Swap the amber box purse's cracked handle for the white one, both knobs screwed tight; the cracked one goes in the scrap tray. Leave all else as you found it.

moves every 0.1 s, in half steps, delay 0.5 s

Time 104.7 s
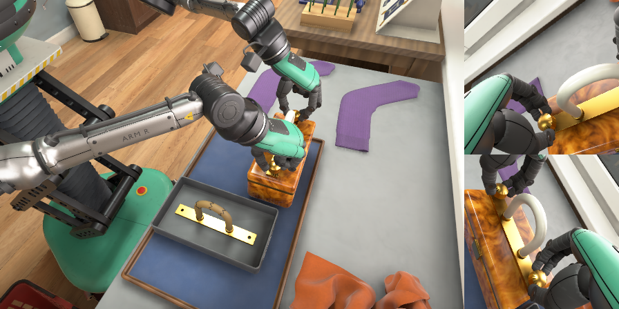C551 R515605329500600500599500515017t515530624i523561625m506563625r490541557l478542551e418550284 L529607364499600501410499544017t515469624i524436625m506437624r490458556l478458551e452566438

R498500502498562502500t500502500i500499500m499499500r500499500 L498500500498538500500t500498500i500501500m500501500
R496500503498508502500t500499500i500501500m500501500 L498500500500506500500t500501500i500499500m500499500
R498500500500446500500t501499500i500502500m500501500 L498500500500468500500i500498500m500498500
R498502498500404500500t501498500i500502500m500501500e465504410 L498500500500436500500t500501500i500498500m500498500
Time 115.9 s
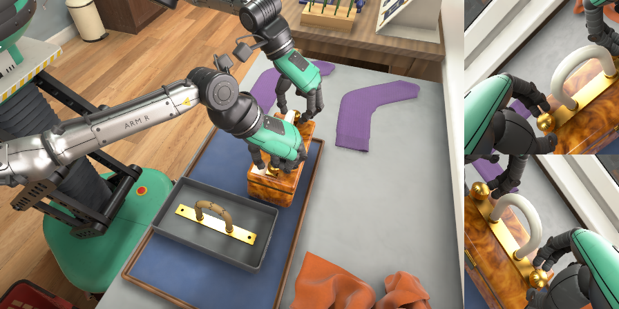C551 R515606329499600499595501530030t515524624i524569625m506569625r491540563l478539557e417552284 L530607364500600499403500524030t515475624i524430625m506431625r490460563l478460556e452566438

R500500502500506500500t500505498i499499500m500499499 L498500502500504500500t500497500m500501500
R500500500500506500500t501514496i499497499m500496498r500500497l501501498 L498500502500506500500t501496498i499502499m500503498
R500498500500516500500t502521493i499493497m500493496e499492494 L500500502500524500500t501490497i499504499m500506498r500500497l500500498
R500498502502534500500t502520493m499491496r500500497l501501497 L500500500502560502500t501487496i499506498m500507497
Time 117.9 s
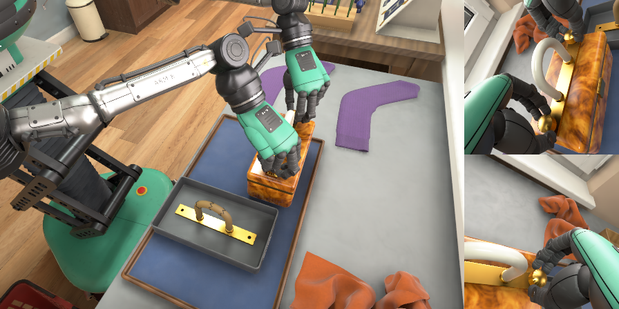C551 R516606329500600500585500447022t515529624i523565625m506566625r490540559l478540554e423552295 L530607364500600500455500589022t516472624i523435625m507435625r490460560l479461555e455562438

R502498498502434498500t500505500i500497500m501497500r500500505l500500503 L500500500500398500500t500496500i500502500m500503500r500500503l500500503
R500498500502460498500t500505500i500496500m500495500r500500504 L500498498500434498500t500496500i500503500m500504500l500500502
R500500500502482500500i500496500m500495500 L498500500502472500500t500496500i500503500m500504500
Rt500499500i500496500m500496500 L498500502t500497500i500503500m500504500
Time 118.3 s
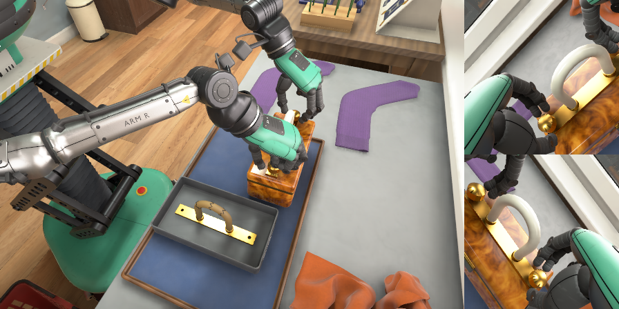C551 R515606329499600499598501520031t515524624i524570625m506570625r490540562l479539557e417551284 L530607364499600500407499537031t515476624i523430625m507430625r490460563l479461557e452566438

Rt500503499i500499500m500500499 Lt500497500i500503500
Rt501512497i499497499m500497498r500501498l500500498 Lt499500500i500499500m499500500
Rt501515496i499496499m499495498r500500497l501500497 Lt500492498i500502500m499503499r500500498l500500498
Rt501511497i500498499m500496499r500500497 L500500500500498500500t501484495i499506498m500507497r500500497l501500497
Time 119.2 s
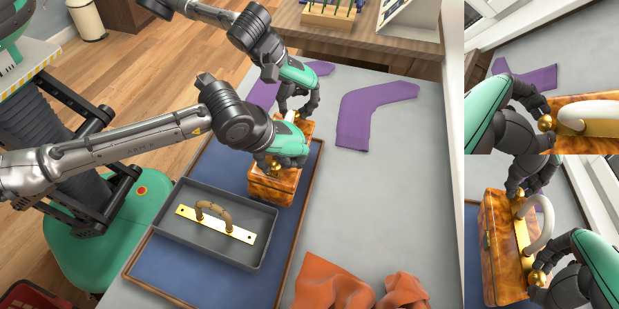C551 R515606329500600500586500550018t515530624i523563625m506564625r490540564l479539557e418551284 L529607364500600500401500489020t515470624i524435625m506436625r490460565l478461559e452567429

R498498502500556500500t502516495i500494498m500492497r500501497l500501498 L500500500500592500500l500500498
R498500502500580500500t501516495i499494498l500501498e500504502 L498500502500612500500r500499497l500499498e503482566
R498500502500596502500t501519494i499492497m500490496 L498500500500614500500t500484495i499507498m500508497l500499498
R500500502500608500500t502520494r499501499l500501499 L498500500500612500500t500482494i499508497m500509496
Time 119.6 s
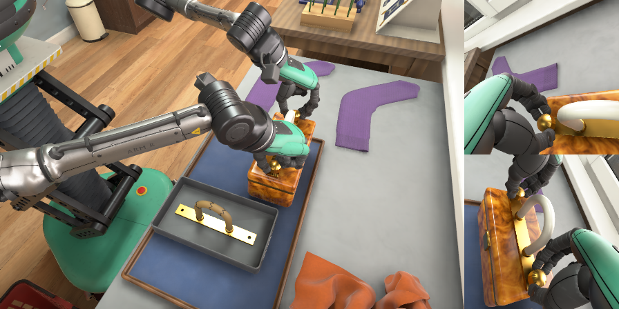C551 R515606329500600500586500550018t515530624i523563624m506564624r490540560l479540555e418551284 L530607364500600500401500489017t515469624i524437625m506437625r490460561l479460555e452567429

R500500502500614500500 L500500500498608500500t500482494i499509497m500510496r499499499l500499499
R500498502500618500500r499501499 L500498500498592500500l500499499
R500498500498610500500t502515495i499495498m499492497e542494599 L500498498498574500500t500486495i499506498m500507497r500499499
R498498500498574500500t501505499i500498500m500497499 L498498498498546500500t500495499i499502500m500502499r501500500
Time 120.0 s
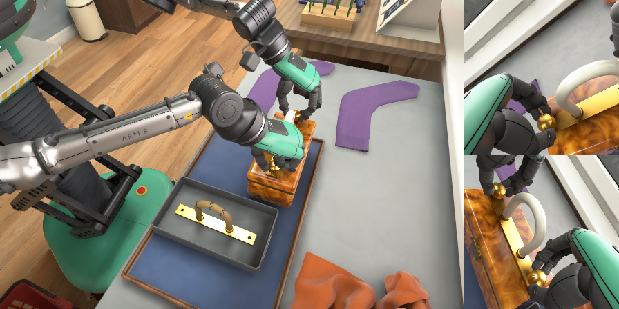C551 R515606329499600500600500502017t515531624i523562625m507564625r491541557l479541552e418551285 L530607365500600501417499555017t516469624i524436625m506437625r490459558l479459552e453564440

R498498500498528500500t500499500i500501500m500501500r500499500 L498498498498518500500t500501500i500499500m500499500l500501501
R498500500498464502500t500499500i500501500 L498498498500480500500t500501500i500498500m500498500r500501501
R498500500498414502500t500498500i500502500m500501500 L498500498500446500500t500501500i500498500m500498500
R498500498500386502500t500498500i500503500m500502500e460500405 L498500500500418500500t500501500i500497500m500498500
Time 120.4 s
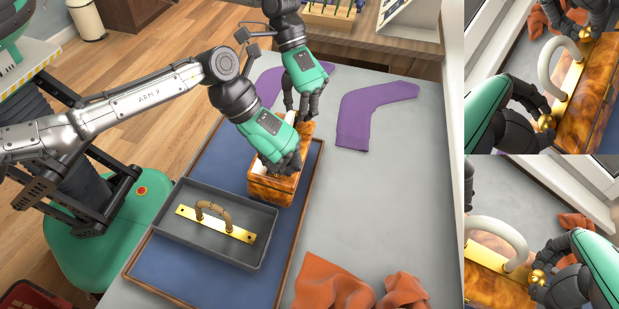C551 R516606329500600501573500432017t515531624i524562624m506564625r490542556l478542551e424553299 L530607365500600501466499594017t516469624i524437625m506437625r490458557l478458551e456560436

R498500500502382500500t500494500i500506500m500506500r500500502l500499501 L498500500500402500500t500505500i500495500m500494500r500500501l501500501
R498498500502386500500t500494500i500506500m500506500r500500504l500500503 L500500500500392500500t499506500r500501504l500500503e480536499
R498498500502394500500t500498500i500501501m500501500r500499503l500499504 L502500500500388498500t499502500i500500501m500499500l500501503
R502498498502408498500i500499501m500498500r500499506 L500500498500386498500r500502503
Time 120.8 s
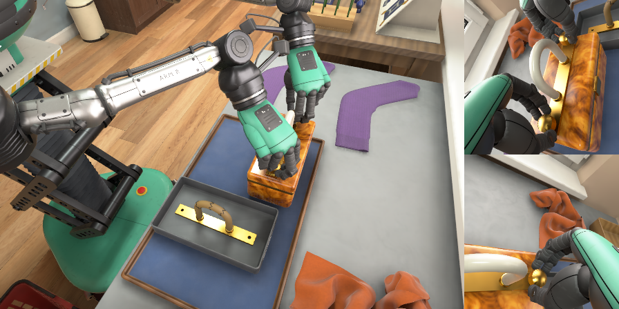C551 R516606329500600500581500442021t515529624i524564625m506566625r490541556l478542551e423553297 L530607364500600500459500591022t516472624i524435625m506435625r491459557l478459552e455560437

R502498498502426498500t501504500i500499500m500498500r500500506l501498506 L500496498500390498500t499498500i500501500r499500505l501501505
R500500498502452498500t501506500i500495500m500495500 L500498498500422500500t499495500i500505499m500504500
R500498500502476500500i500494500m500495500l501499503 L500498500502460500500t500496500i500506500m500504500
R500500500500494500500t500504500m500495500r500500501 L500500502502490502500t500496500i500504500m500504500
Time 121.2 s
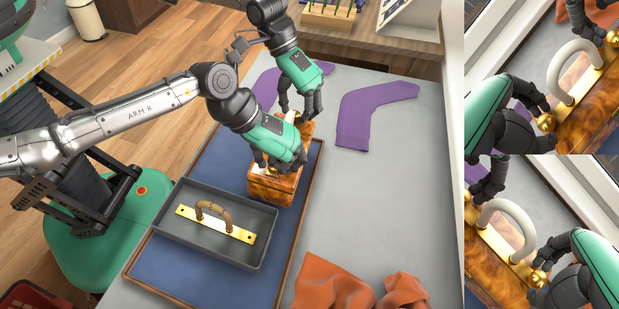C551 R515606329499600499600501507032t514523624i524570625m506571625r490541559l478541553e418552284 L529607364499600500414499551031t516476624i524430625m506430625r491460560l478459554e452567439

R500498502500502500500t500502499i499499499m500500499 L500500502502502500500t500499500i500499500m500501500
R500500500500506500500t500509497i499498498m500498498r500500498l500500498 L500500502502506500500t501493498i499502499m500503499r500500499l500500499
R500500500500510500500t501516495i499495498m500495497r500500497 L498500500500510500500t501491498i499503499m500503499r500500497l500500497
R500498500500526500500t501514496r500500497l501500497e497492492 L500500500500542502500l501500497
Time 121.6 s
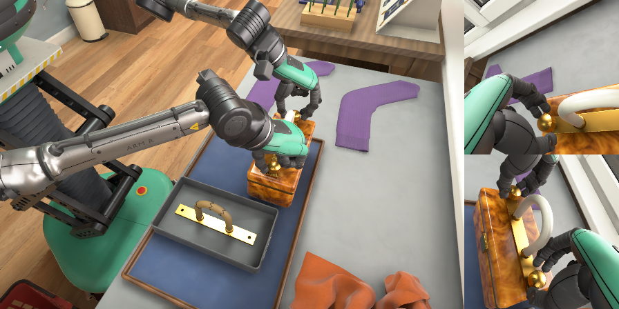C551 R515606329500600500587500550022t515528625i524565626m506566625r490540566l479539560e418552284 L530607364500600499401500490022t515472624i524435625m506434625r490460566l479461559e451569429

R500498502500546500500r500500497 L500500500500580502500t500491498i499505499m500504499r500500497
R500498502500570500500i499494499m499494499r500500497l501501497 L500498502500604500500t500489497i499506498m500505498r500500497l501499498
R498498502500588500500t502514496i499493498m499493498r500500497 L500500502500612500500t501487496i499507498m500506498l500500498
R498498502500604500500t503517495m499492497r500500497l500500498 L500500500500612500500t501485495i499509498m500507497r500500497l500500498
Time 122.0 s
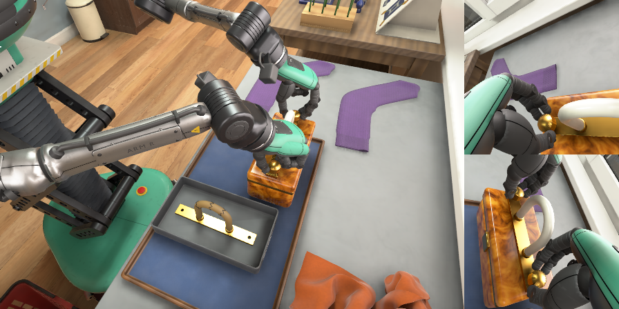C551 R515606329500600500588500548019t515530624i523563624m506565624r490540565l479539559e418552284 L530607364500600500400500492019t515470624i524436625m506436625r490460565l479461559e451569429

R500500502500614500500t504519494i499492497m500491496r500501497l500500498e532504560 L500498500498608500500t501483494i499509497m499508496r500499497l500500498
R500498502500618500500i499491497l500500498 L500498500496596501500l500499498
R500498500498614500500t503516495i499492498m500492497 L498498498496580501500t500486495i499508497m500507497
R498498500498582500500t501507498i499497499m500497499 L498498498498552498500t500494498i500503499m501502499r500501500
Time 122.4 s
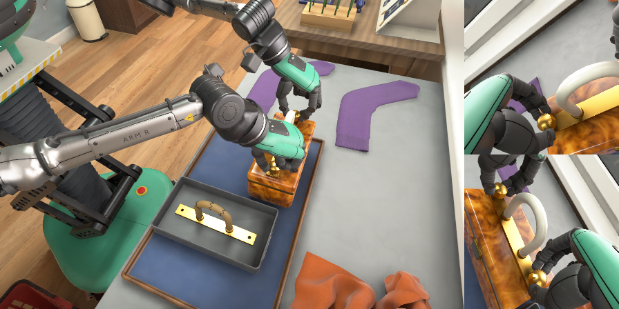C551 R515606329500600500599500514018t514531624i523562625m506564625r490540561l479540555e418551284 L529607364499600501410499544018t516469624i523436625m506436625r490460561l479460555e452566439

Rt499500500i500501500m499500500r500499501l500500501 Lt500501500i500500501m501499500r500501501l500501501
R498498500498476502500t500499500i500502500m500501500e495496479 L498498498500486500500i500498500m500498500
R498498500500422502500t501498500i500502500m500502500 L498498498500452500500t500501500i500498500m500498500
R498500500500390502500t501498500i500502500m500502500 L498500500500424500500t500501500i500497500m500498500
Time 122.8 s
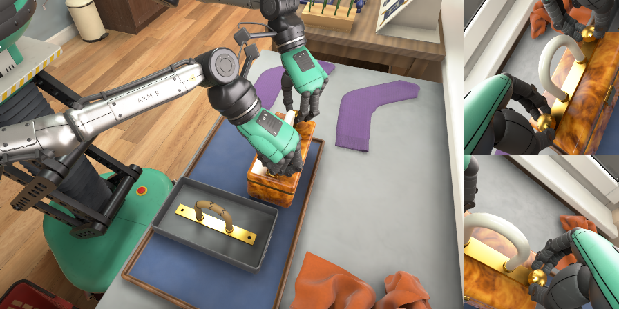C551 R516606329500600501575500434017t514531624i524562625m506564624r490541558l479540553e424552298 L530607365500600500465500594017t516468624i523436625m506437624r490459558l478459553e455561435

R496500499500382500500t500495500i500505500m500504500r500500501l500500501e460496415 L500498500500406500500t501504500i500495500m500496500r500500501
R498500500500384500500t500494500i500506500m500504500r500500502l500500502 L500500500500394500500t500506500i500495500m500495500r500500502l501500502
R500498498502392498500t500498500i500502500m501500500 L500500500500388500500t500503500i500499500m500499500
R500500498502406498500r500500502l500500502 L500502500500386500500m500501501r500500502
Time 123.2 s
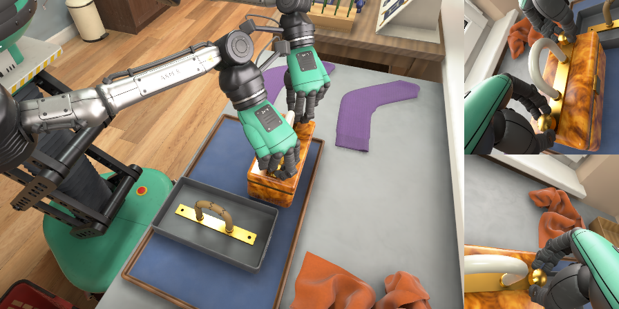C551 R516605329500600500579500439021t514529624i524564625m506566625r490540559l478540553e424552297 L530607364500600500461500592021t515471624i524435625m506435624r490460559l478460554e455562436

R502498498502422498500t501501500i500500501m500500501r500500506l501499505 L500498498500386500500i500500501m500499501r500499505l500501505
R500498500502446500500t501505500i500497500m500496500r500500505l501499504 L500498498500414498500t499496500i500504500m500504500
R500498500502472500500t500504500i500496500 L500498500502454498500i500505500m500505500l500500503
Rt500504500i500494500m500495500 Li500506499r500500501
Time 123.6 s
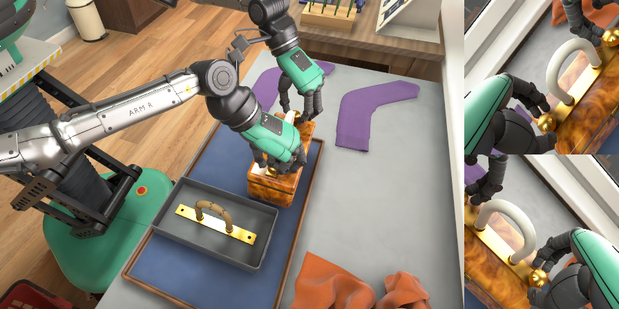C551 R515606329499600499599501512031t514524624i524569625m506570625r490540561l478540555e418551284 L529607365499600500411499546031t516476624i524430625m506430624r490460561l479460555e452566439

R500500500500502500500t500501500i499500500m500501500 L500500502502500502500t500497500i500504500m500504500
R500500500500506500500t501506498i499499499m500499499r500501499l500500499 L500500500500506502500
R500500500500508500500t501511497i499497498m500496498r500500497l501500497 L500500500500508500500t500499500i500501500m500501500
R500498502502522500500t501512497i500496499 L498500500500534500500t501492498i499504498m500504498r500500498l500500498e501496532
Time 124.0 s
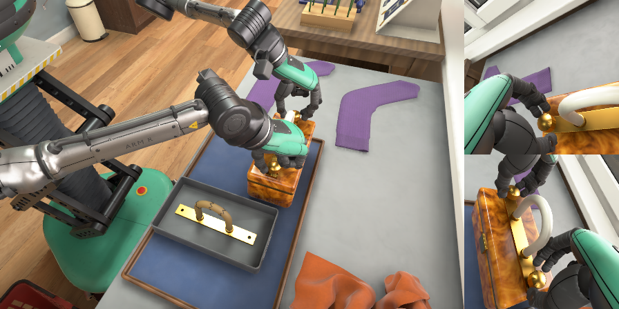C551 R515605329500600500587500550024t515528624i524566625m506566625r490540566l479539559e418551284 L530607364500600499400500490024t515473624i524434625m506434625r490460566l478461560e451568429

R500498502502540500500t501512496i500496499m500495498r500500497l501501497 L498500500502572500500t502484495i498508497m499507497r500500497l501500497
R500498502500566500500t502514496i499496499m499494498r500500497l500500497 L498500500500600500500t502481494i498510497m499509496r500500497
R501498504498586502500t502516495i499495498m499493497r500500497 L498498500500612500500i499511497m500509496r500500497l501499497
R501498504500602500500t502517495i499494498m499492497r500500497l500500498 L500498500498612500500r500500497
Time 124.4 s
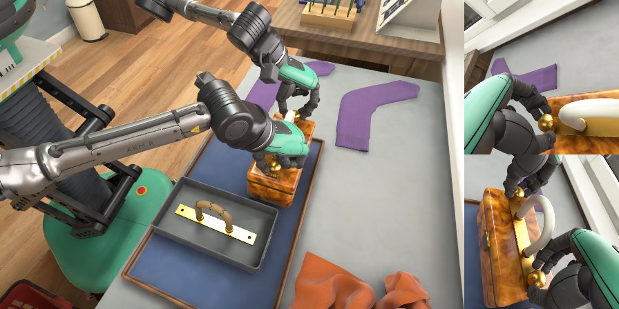C551 R515606329500600500588500548021t515529624i523564625m506565624r490540565l479539559e418551284 L530607364500600500400500491020t515472624i524436626m506437625r490460566l479461560e451568429

R500498502500612500500t502518494i499492498m500490496r500500497l500501498 L500498500498610500500t500483495r500500497l500500498
R500498502500618500500m500490497 L500498500498598500500t500482494r500500497l500500498
R500498500498618500500t502516495i499493498 L500498498498584500500t500483494m499508497
R498498500498590500500t501508498i500497499m500495499e536492585 L500498498498558500500t500492498i499505499m500504499r500500499
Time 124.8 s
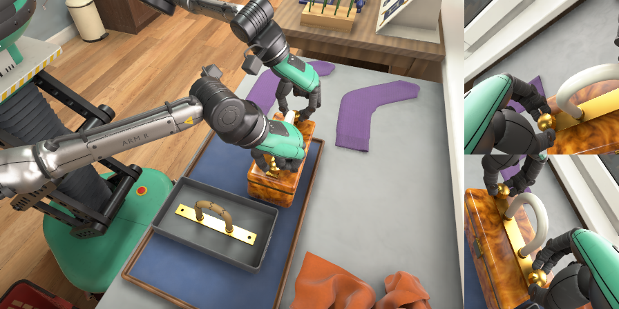C551 R515606329499600500600501509018t515531623i523563624m506564624r491540561l479539555e418551284 L529607364500600501413499549017t516469623i524436625m506438624r490460562l479461556e452566439

R498498500498550500500t500501500i500501500m500500499r500500501l500500501 L498498498498530498500t501500500i500499500m501500500r500500502l500500501
R498498500498490500500t500499500m500501500 L498498500500494498500t500501500m501499500
R498500500498432500500t500499500i500502500m500502500 L498498500500460500500t500501500i500498500m500498500r500500501
R498500498500394500500t500498500i500502500m500502500e462502405 L498498500502428502500t500501500i500498500m500498500
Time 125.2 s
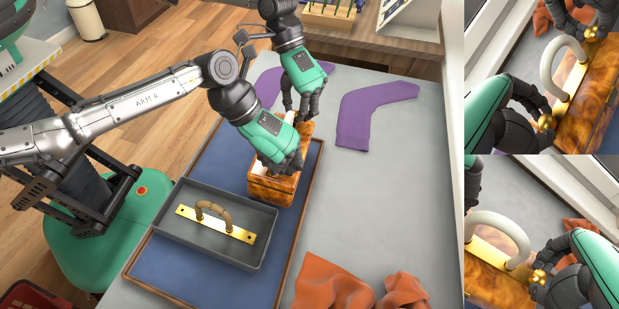C551 R516606329500600501583501445017t515531623i523562624m506564625r491540558l479540553e424553298 L530607365500600501457499590017t516469624i524437625m506438624r490460559l479460554e455561436

R498498498500382500500t500497500i500504500m500503500 L498500500500406500500t500503500i500497500m500497500
R500496498500384500500t500497500 L500500500500394500500t500505500i500494500m500494500r500500502l500500502
R500498500502390500500t500497500 L500500500498390498500t499505500i499495500r500499503l501501503
R500498500502402498500t500499500i500499500m500499500r500500503l500500502 L500498498500388500500t499500500i499500500m500499500r500499503
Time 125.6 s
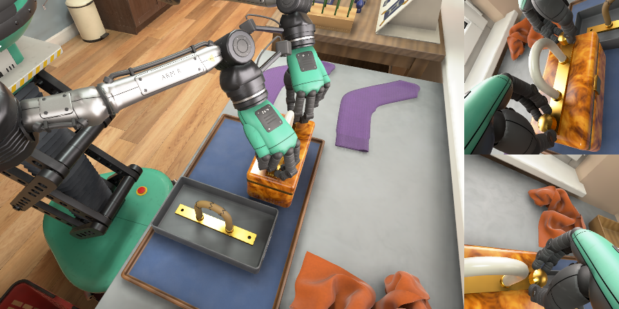C551 R516606329500600500571500429020t515530624i524563624m506566625r491540559l478540553e424553299 L530607364500600500469500595020t516471624i525436625m507436625r490460561l478460554e455561436

R502498498502418498500i500500501r500500504 L500500498500386500500t499499500r500500502l500501502
R502498498502442498500t501504501i500498501m500496501r499500506l500499506 L500498498502406500500t500495500i500505500m500505500r500500503l500500502
R502498500502468500500t501503501i500497501m500496501 L500498500502446498500i500505500l500500502
R500500500502488500500t500501500i500495500m500495500 L500498502502480500500t500496500i500505500m500505500
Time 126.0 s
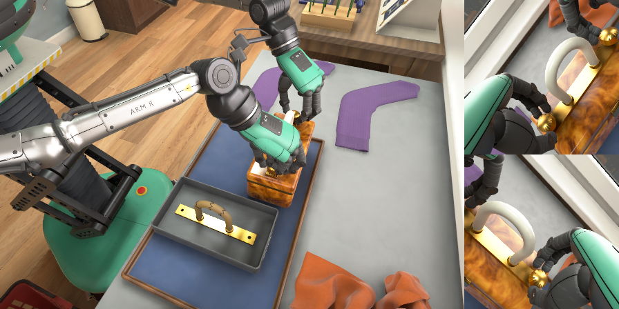C551 R515606329499600499600502509027t515526624i524567624m506569625r491540559l478540553e418552285 L529607365499600500413499550031t516476624i524430625m507430625r490460562l479460556e452565440

Rt500503499i500499499m500499499l501500500 Lt500497500
Rt501510497i500497498m500497498r500501498l501500498 Lt500498500i500501500m500501500
Rt501517495i499495498m500495497r500500497l501500497 Lt500491497i499504498m499503498r500500498l500499498
Rt502520494i499493498m500492497 Lt501483495i499508497m499507497r500500497l501500497
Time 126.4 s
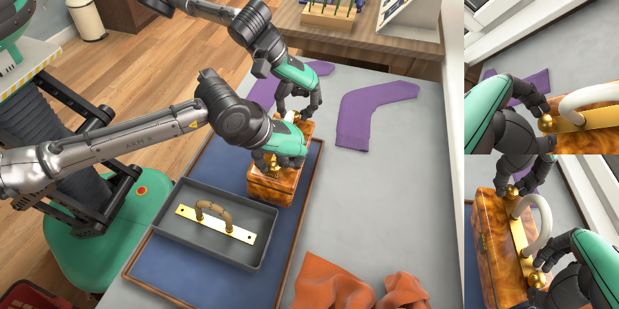C551 R515606329500600500587500549024t515527625i524566626m506566626r490540565l478539559e418552285 L530607364500600499400500491023t515473624i524434625m507434625r491460566l479461559e452567430

Rr500500497l501500497 Lt502481494i499509497m499508497l501500497
Rt502519494i499492498m499491497r500500497 Lt502481494i499510497m500509497r499500497l501500497
Rl501501498 Lr499500497
R500498502500514500500r500501497l500500498 L500500500500524500500i498510497l500500498e502494522
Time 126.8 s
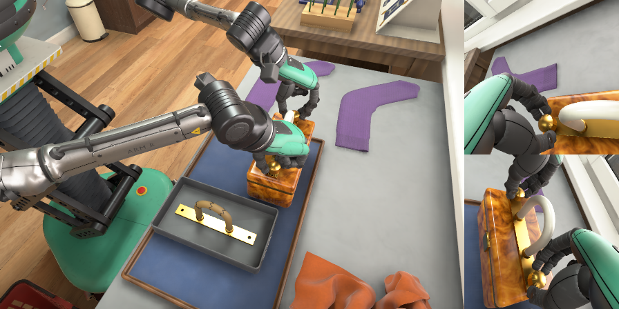C551 R515606329500600500586500551018t515530624i523562624m506564625r490540564l479539558e418552285 L529607364500600500401500489019t515471624i524437625m506437625r491459566l479461559e452567429

R500498502500540500500l500500498 L500500500500568500500r500500497l500500498
R498498502500568500500 L500500500500602500500
R498498502500588500500t502519494r500501498l500501498 L498500500500616500500r500499497l500499498
R498500502500600500500 L498500500500614500500
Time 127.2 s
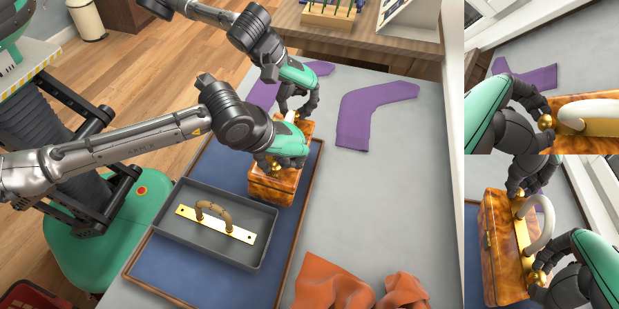C551 R515606329500600500586500550017t515531624i524562624m506563625r490540561l479539555e418552285 L530607364500600500401500489017t516469624i524437625m506438624r490460561l479461555e452567429

R500500502500610500500 L500500500498612500500
R500498500500616500500t502518494r500501499l500501499 L500498500498602500500r500499498l500499499
R500498500498618502500e545496594 L500498500498586500500
R500498500498598502500t501510497i499495499m500495498 L500500498498562500500t500489497i499506498m500505498r500499500
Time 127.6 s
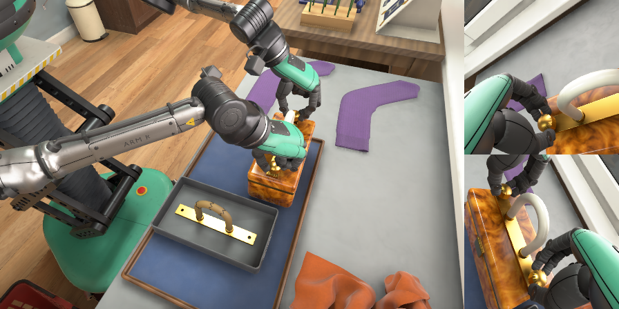C551 R515606329500600500598500521017t515531624i524562625m505563625r490541558l479539553e417552284 L530607364500600501407499536017t516469624i524437625m506438625r490460559l479461553e452565439

R498498500498558500500t500501500i500499500m500499500r500499500l500499501 L500500498498536500500t500499500i500501500m500501500r500501501l500501501
R498498500498502500500t500499500i500501500m500501500 L498498500500502500500t500501500i500499500m500499500
R498500500498442500500t501499500i500502500m500501500 L498500500500466500500t500501500i500498500m500498500
R498500500498400502500t501498500i500502500m500502500e464502413 L498500500500434500500t500501500i500498500m500497500
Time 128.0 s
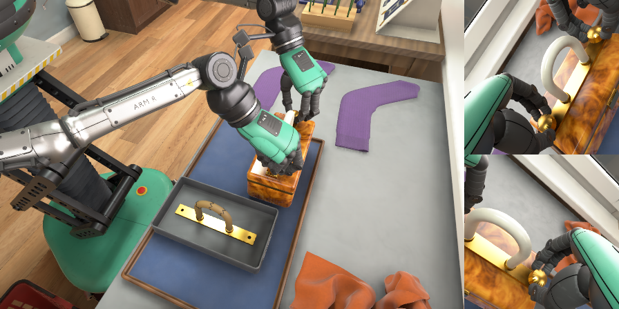C551 R516606329500600501580501440017t515531624i524562625m505563625r490542557l478541551e423553297 L530607365500600501460499592017t516469624i524437625m506438625r490458556l478459552e455560437

R498500498500382500500t500498500i500503500m500502500 L498500500500410500500t500502500i500497500m500497500
R498498498500382500500t500494500i500506500m500505500r500500503l501500502 L498498498500398500500t500506500i500494500m500494500r500500502l501500502e481526519
R498500498502390500500i500506500r500499504l501499504 L500500498500390500500r500500504l501502503e482534489
R500498498502400500500t500499500i500502500m501501500l500499503 L502500498500386498500t499501500i500499500m500499500l501501505
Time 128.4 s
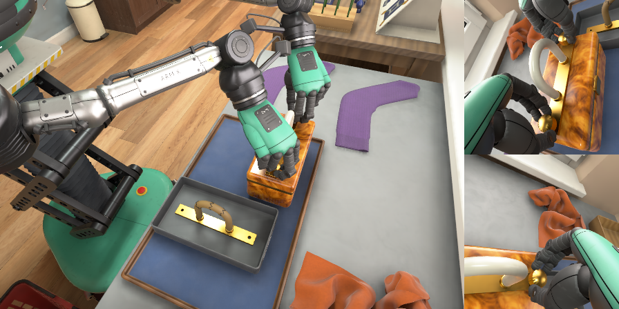C551 R516606329500600500569500427020t514529624i524563625m505565625r490541557l478540552e424553299 L530607364500600500470500595020t516471624i524436625m506437625r490459557l478460552e456560436

R502498498502416498500r500500505l500499505 L502500500500384498500r500499504
R502496498502436498500t500505500i500497500m501496500r500500506l500500505 L500498500500400498500t500495500i500503500m500504500r500500505l500500504
R500498500502462500500t500505500i500496500m500495500 L498498500502438500500t500495500i500504500m500504500
Rm500495500 Li500504500m500504500
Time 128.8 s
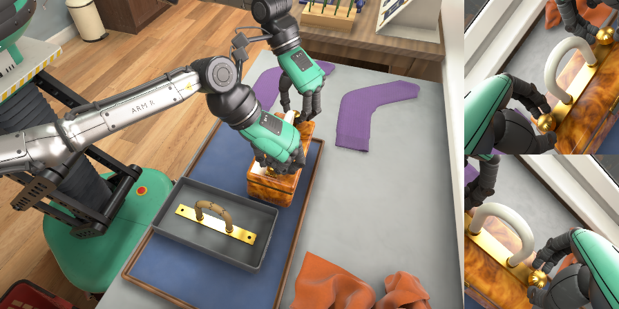C551 R515606329499600499600501505031t515524624i524569625m505570625r490541559l479540554e418552285 L529607364499600500415499553031t516476624i524430625m506430625r490459560l479461554e452565440

R500500500500500500500t500499500i500496500m500496500 Lt500496500i500504500m500504500
R500500500500504500500t500501500i500501501m500499500 L500500502500504500500t500498500i499500500m500501500
R500500500500506500500t501509498i499498500m500497499r500500498l501500498 L500500500500506500500t501490497i499503499m500503498r500500498l500499498
R500500500500514500500t501517495i499495498m500494497r500500497 L500500500500522500500t501483494i499507498m500506497r500500497l501500497
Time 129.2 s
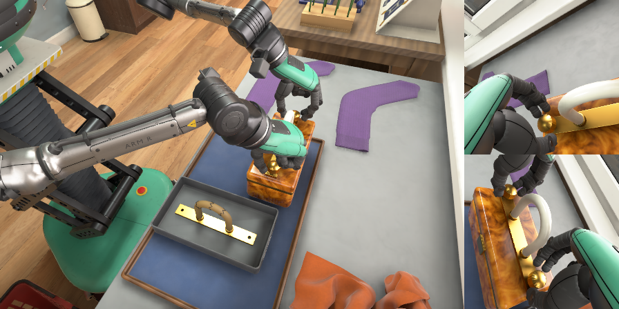C551 R515606329500600500587500549025t515527624i524567625m506566625r490540566l478539560e418552284 L530607364500600499400500491024t515473624i524433625m506434625r490459565l479461559e451569430

R500498502500534500500t502521493i499491497m499491496l501500497 L500498500500556500500t502480493i499509497m499508497l501499497
R500498502500556500500r500500497l501500497 L500498500500590500500i499510497m499509497r500500497l501499497
R501498504500578500500t502520494i499492498m499490496r500500497e503494506 L500498500500608500500t501482494r500500497
R500498502500594500500t502519494i499493498m500489496r500500497l500500498 L500498500500614500500l500500498
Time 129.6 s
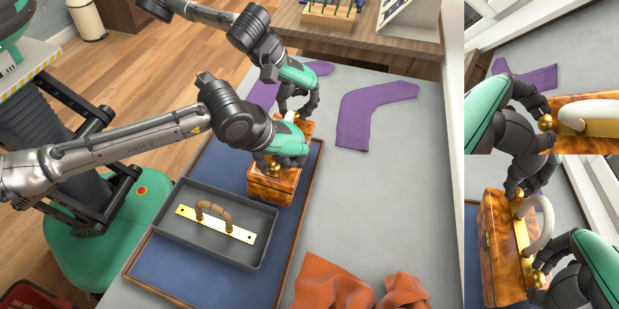C551 R515606329500600500587500549022t515527624i524565626m506564625r490540566l478539560e418552284 L530607364500600500400500491021t515471625i523435625m506436625r490459566l478461560e451569429

R500498502500608500500r500500497l500500498 L500498500500612500500r500500497l500500498
R500498502500616500500l500500498 L500498500498604500500
R500498502500618500500r500501497l500501498e543498590 L500498498498588500500t500482494r500499497l500499498
R500498502498604500500t501513496i499495498m500493497r500500499l500500499 L498496498498568500500t500488496i499506498m500505498r500500499l500500499
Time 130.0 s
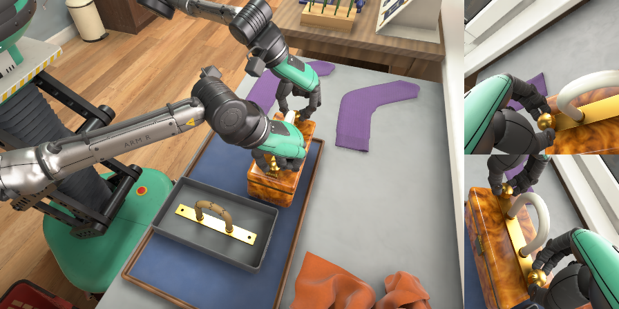C551 R515606329499600500599501516017t515531624i524562625m505563625r491540562l479539556e417552284 L530608364500600501409499542017t516468623i524436625m505437624r490459561l479460555e451567438

R498498502498566500500t500503500i500499500m500498500r500500501l500500501 L498496498498542500500t500497500i500501500m500501500r500500501l500500501
R498498502498516500500t500499500i500501500m500501500 L498498498498510500500t500501500i500499500m500499500
R498498500498454500500t501499500i500502500m500501500 L498498498500472500500t500501500i500498500m500498500
R498500500500408500500t501498500i500502500m500501500e468504414 L498498500502440500500t500501499i500497500m500498500
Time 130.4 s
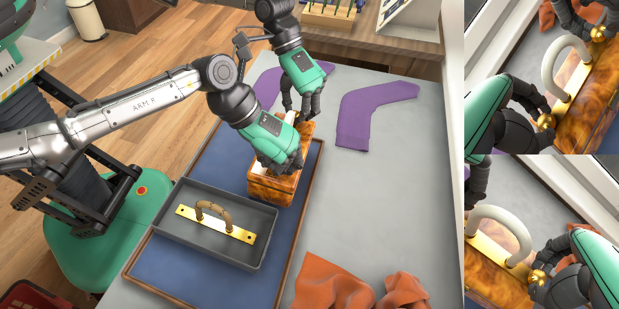C551 R515606329500600501582501443017t515531624i524562625m506563625r491540559l479540553e423553296 L530608365500600501458499591017t516468624i524436625m505437624r490459558l479460553e455562437

R498500498500384500500t500498500i500503500m500502500 L498500500500414500500t500501499i500497500m500497500
R498498500500382500500t500495500i500505500m500506499r500500502l500500501 L500500498500400500500t500505500i500496500m500495500r500500502l500500501
R500498500500388500500t500495500i500505500r500500503l500499502 L500500498498392500500m501495500r500501503l500500502
R500498498502396498500t500499500i500501501m500501500r499501503l501499503 L500498500500388500500t499502501i500500501m501499501r500502503
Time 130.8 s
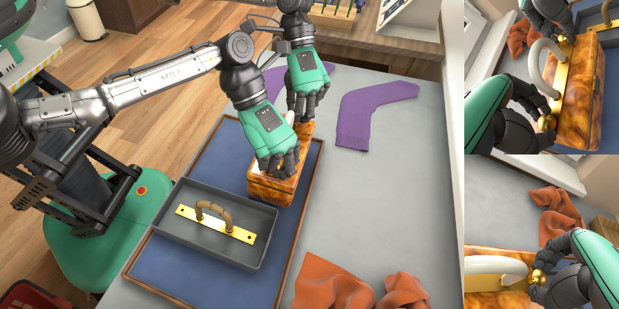C551 R516606329500600500572500431021t515529624i524564625m506565626r491540560l479540554e425552301 L530607365500600500467500595021t516471624i524435625m505436625r490459559l478460554e455561435

R501498496502412498500r499501503 L500500500500384500500r500501503l500500502
R501498496502432498500t500504500r500500504l500500503 L500498498500394498500t499497500i500502500r500499504l501501504
R502498500502458500500t500505500i500494500m500495500 L500500500502430498500t500495500i500506500m500505500
R500498500502480500500m500495500 L500500502502468500500t500495500i500506500m500506500
